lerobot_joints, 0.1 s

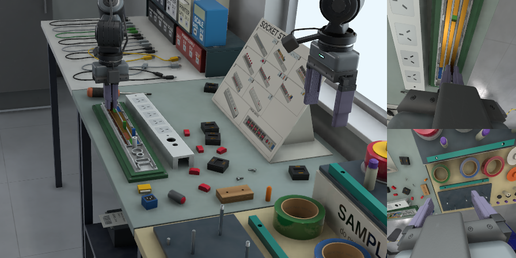R joints -36 122 5 125 -48 3 138, 345 -408 314, 0 0 -100, 0 -100 0, 94. L joints 31 65 -115 120 -12 -49 19, 88 274 54, 0 -4 -100, -100 1 0, 8. Torso joints 638. Base. Camera -280 -1317 786, 33 83 -44, 94 -34 5
{"right_j1.pos": -35.9, "right_j2.pos": 121.8, "right_j3.pos": 5.2, "right_j4.pos": 124.8, "right_j5.pos": -47.7, "right_j6.pos": 3.0, "right_j7.pos": 137.8, "right_grip.pos": 100, "left_j1.pos": 30.9, "left_j2.pos": 65.4, "left_j3.pos": -114.6, "left_j4.pos": 120.4, "left_j5.pos": -11.9, "left_j6.pos": -48.8, "left_j7.pos": 19.0, "left_grip.pos": 8, "t1.pos": 638.1, "forward.pos": 0.0, "left.pos": 0.0, "turn_left.pos": 0.0}

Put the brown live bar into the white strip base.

{"right_j1.pos": -35.9, "right_j2.pos": 121.8, "right_j3.pos": 5.2, "right_j4.pos": 124.8, "right_j5.pos": -47.7, "right_j6.pos": 3.0, "right_j7.pos": 137.8, "right_grip.pos": 100, "left_j1.pos": 30.7, "left_j2.pos": 65.2, "left_j3.pos": -114.6, "left_j4.pos": 119.8, "left_j5.pos": -11.6, "left_j6.pos": -48.2, "left_j7.pos": 18.9, "left_grip.pos": 0, "t1.pos": 638.1, "forward.pos": 0.0, "left.pos": 0.0, "turn_left.pos": 0.0}
